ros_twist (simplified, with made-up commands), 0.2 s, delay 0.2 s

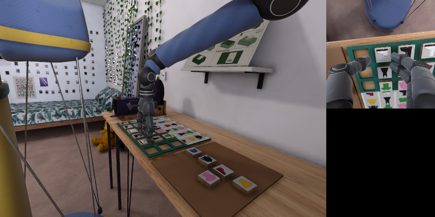R 369 -198 802, 0 1 -100, 33 94 1, 51, tips 0 -37 176, 15 36 178, -15 37 178. Camera -17 -719 1083, 66 71 -23, 74 -68 4

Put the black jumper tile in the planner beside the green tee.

twist: {linear: {x: 0.065, y: -0.175, z: 0.010}, angular: {x: 0.01, y: 0.00, z: -0.73}}
gripper: {position: 0.052}
thumb: {thumb_x: 0.000, thumb_y: 0.000, thumb_z: 0.000}
index: {index_x: 0.000, index_y: 0.001, index_z: -0.006}
middle: {middle_x: 0.000, middle_y: 0.000, middle_z: 0.000}
